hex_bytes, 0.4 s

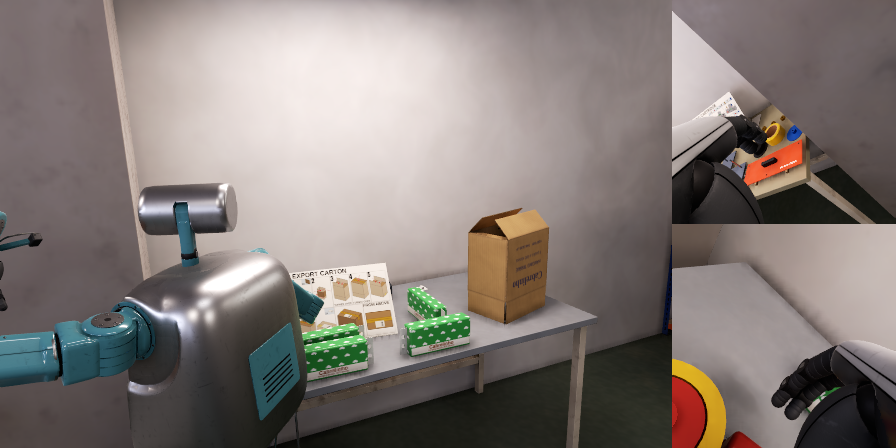R -386 759 1696, -7 100 -5, -50 0 87, 50, tips 15 14 124, 24 79 125, 7 79 125. L -745 325 911, -6 100 6, 72 9 -69, 96, tips 15 36 107, 21 -130 107, 4 -131 108. Base. Camera 1607, -1 21 98, 100 5 0

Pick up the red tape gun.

7C97F6A438008008007A5800800800800800800800800800800800800800800800000800800800800800800800800800800800800
